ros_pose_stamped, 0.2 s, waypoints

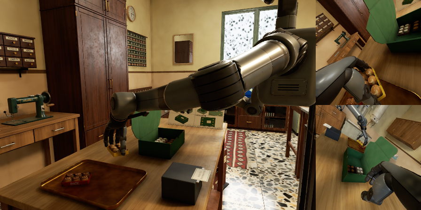R 515 -275 170, 9 14 -99, 52 84 17, 28, tips 17 24 124, 26 69 125, 6 69 124, -15 69 121. L 621 275 111, 2 1 -100, -82 58 -1, 93, tips 16 9 123, 28 -100 125, 6 -102 125, -17 -100 122. Camera 150 899 400, 42 -89 -15, -91 -42 -1
right_pose: {position: {x: 0.5151, y: -0.2747, z: 0.1696}, orientation: {x: 0.275, y: 0.958, z: 0.082, w: 0.023}}
right_gripper: {position: 0.0282}
right_thumb: {thumb_x: 0.0171, thumb_y: 0.0244, thumb_z: 0.1238}
right_index: {index_x: 0.0255, index_y: 0.0690, index_z: 0.1247}
right_middle: {middle_x: 0.0056, middle_y: 0.0692, middle_z: 0.1245}
right_ring: {ring_x: -0.0146, ring_y: 0.0694, ring_z: 0.1207}
left_pose: {position: {x: 0.6205, y: 0.2747, z: 0.1114}, orientation: {x: -0.460, y: 0.888, z: 0.000, w: 0.012}}
left_gripper: {position: 0.0931}
left_thumb: {thumb_x: 0.0160, thumb_y: 0.0088, thumb_z: 0.1230}
left_index: {index_x: 0.0284, index_y: -0.0999, index_z: 0.1252}
left_middle: {middle_x: 0.0056, middle_y: -0.1016, middle_z: 0.1250}
left_ring: {ring_x: -0.0173, ring_y: -0.0999, ring_z: 0.1215}

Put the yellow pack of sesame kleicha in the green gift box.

right_pose: {position: {x: 0.5152, y: -0.2744, z: 0.1698}, orientation: {x: 0.271, y: 0.959, z: 0.081, w: 0.025}}
right_gripper: {position: 0.0284}
right_thumb: {thumb_x: 0.0162, thumb_y: 0.0242, thumb_z: 0.1234}
right_index: {index_x: 0.0259, index_y: 0.0698, index_z: 0.1245}
right_middle: {middle_x: 0.0056, middle_y: 0.0697, middle_z: 0.1245}
right_ring: {ring_x: -0.0149, ring_y: 0.0695, ring_z: 0.1210}
left_pose: {position: {x: 0.5556, y: 0.2262, z: 0.1254}, orientation: {x: -0.257, y: 0.966, z: 0.001, w: 0.006}}
left_gripper: {position: 0.0773}
left_thumb: {thumb_x: 0.0163, thumb_y: -0.0007, thumb_z: 0.1254}
left_index: {index_x: 0.0277, index_y: -0.0912, index_z: 0.1266}
left_middle: {middle_x: 0.0056, middle_y: -0.1014, middle_z: 0.1250}
left_ring: {ring_x: -0.0174, ring_y: -0.0980, ring_z: 0.1219}
